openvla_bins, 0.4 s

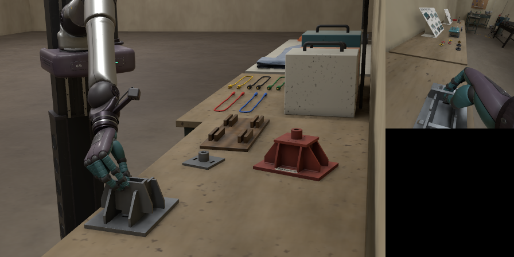R -155 123 1231, 48 88 -1, -43 23 -87, 1, tips 15 36 124, 23 51 126, 7 53 125, -10 43 56, -22 42 51. Base. Camera 521, -2 -97 -26

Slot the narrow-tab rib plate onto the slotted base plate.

128 135 129 128 128 128 0 128 128 128 128 128 128 128 128 128 128 128 128 128 128 128 128 128 128
